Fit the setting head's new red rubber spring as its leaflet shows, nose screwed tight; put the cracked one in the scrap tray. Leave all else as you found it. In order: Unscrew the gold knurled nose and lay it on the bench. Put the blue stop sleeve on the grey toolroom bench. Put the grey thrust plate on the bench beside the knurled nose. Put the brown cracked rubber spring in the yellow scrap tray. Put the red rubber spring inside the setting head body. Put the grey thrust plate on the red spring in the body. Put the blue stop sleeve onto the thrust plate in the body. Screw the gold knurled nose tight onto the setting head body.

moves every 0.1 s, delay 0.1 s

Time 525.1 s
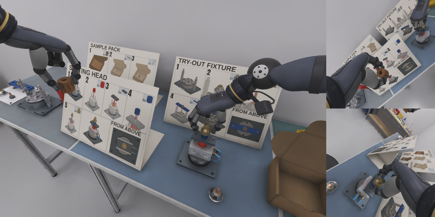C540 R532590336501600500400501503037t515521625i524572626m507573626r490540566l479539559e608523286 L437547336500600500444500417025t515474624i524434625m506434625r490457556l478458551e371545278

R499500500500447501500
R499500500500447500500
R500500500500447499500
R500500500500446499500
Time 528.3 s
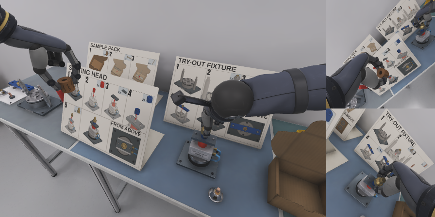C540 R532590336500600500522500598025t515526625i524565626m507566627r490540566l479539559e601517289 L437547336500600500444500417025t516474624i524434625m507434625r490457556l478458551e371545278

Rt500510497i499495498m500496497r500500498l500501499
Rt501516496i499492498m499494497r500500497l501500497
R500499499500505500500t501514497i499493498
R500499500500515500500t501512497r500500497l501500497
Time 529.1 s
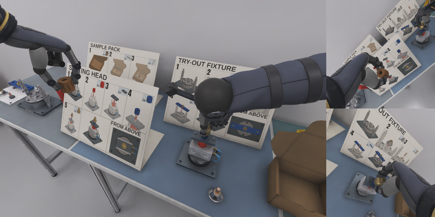C540 R532590336499600500566500575023t515527624i524564626m506565626r491540561l479539554e587515297 L437547336500600500444500417025t516474624i524434625m507434625r490457556l478458551e371545278

R500499500500553500500t502514497m500493497r500501497
R500500499499553500500i498492498l500501498e464497510
R500500499499553500500t502514496
R500499500500553500500r499501498l500501499e479506508
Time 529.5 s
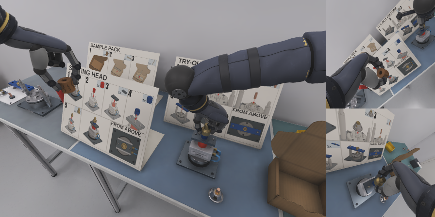C540 R532590336500600500600500504023t515527624i524564626m506565625r491541558l479540552e572515302 L437548336500600500444500417025t516474624i524434625m507434625r490457556l478458551e371545277

R500500500500553500500
R500500499500553500500
R500499499500553500500
R500499499500553501500r500502499l500501499
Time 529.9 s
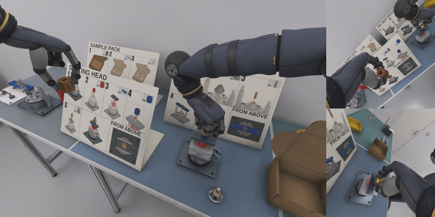C540 R532590336500600500578500438023t515527624i524565626m506565625r490542556l478541551e569519305 L437548336500600500444500417025t516474624i524434625m507434625r490457556l478458551e371545278

R500500499500553501500
R499500499500553500500
R499500500500553500500
R500499500500553501500
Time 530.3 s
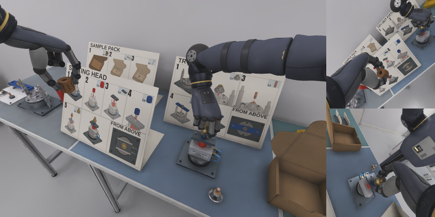C540 R532590336500600500499500400023t516527624i524565626m506565625r490543555l478542550e579523304 L437547336500600500444500417025t516474624i524434625m507434625r490457556l478458551e371545278

R500499500500553501500
R499500500500553500500
R500500500500553500500
R500500500501553500500e541495471
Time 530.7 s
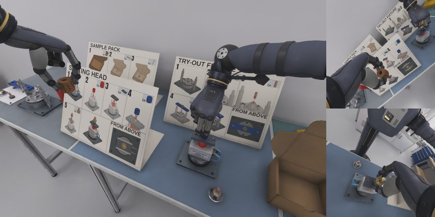C540 R532590336500600500435500424023t516527624i524565626m506565625r490543555l478542550e591522298 L437547336500600500444500417025t516474624i524434625m507434625r490457556l478458551e371545278

R500500500501552500500e539498470
R500500500500552501500e533497470
R500499500500547501500e524493473
R500499500501535501500e514492481
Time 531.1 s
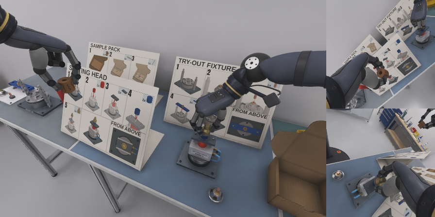C540 R532591336501600500400500494023t516527624i524564626m506565625r490543555l478542550e607520286 L437548336500600500444500417025t516474624i524434625m507434625r490457556l478458551e371545278

R499499501501523500500t500508499i499495499m500496499 Lt503487497
R500499501500513500500t500501500i500499500m500499500
R500499500500506500500t500499500i500501500m500501500
R500500500t500498500i500503500m500503500
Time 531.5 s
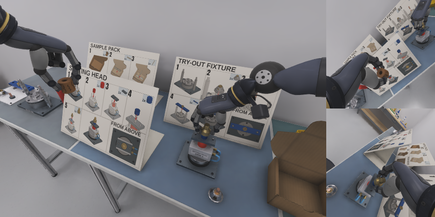C540 R532591336500600500405500532024t515526625i524565626m506565626r490543555l478542550e610516280 L437548336500600500444500417025t517475624i524434625m506434625r490457556l478458551e371545278

Rt501497500i500504500m500504500
Rt501496500i500508500m500506500r500499501l500499501 Lt500487497
R500500500t500496500i500506500r500499502l501497503
Rt500498500r500498506l500499504
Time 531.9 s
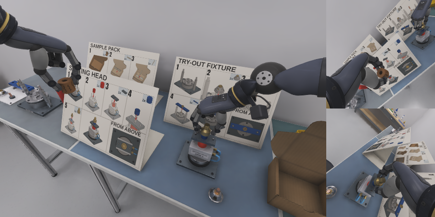C540 R532591336500600500406500533034t516522625i524571626m506571626r490543556l478541551e610515280 L437548336500600500444500417025t517475624i524434625m506434625r490457556l478458551e371545278

R500500500500499500500i500500499r500499504l501498504
R500500500500490500500r500498507l501499505
R500500500500478500500r500499505l501499504
R500501500500464500500r500499505l500500503
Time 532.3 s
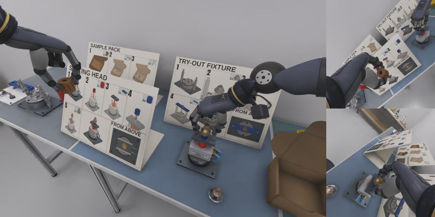C540 R532590336500600500404500527037t515521624i524572625m506572626r490541561l479539556e610517281 L437548336500600500444500417025t516475624i524434625m506434625r490457556l478458551e371545278

R500500500500453500500r500500502l500500502
R500500500500448500500
R499500500500447500500
R499500500499447499500
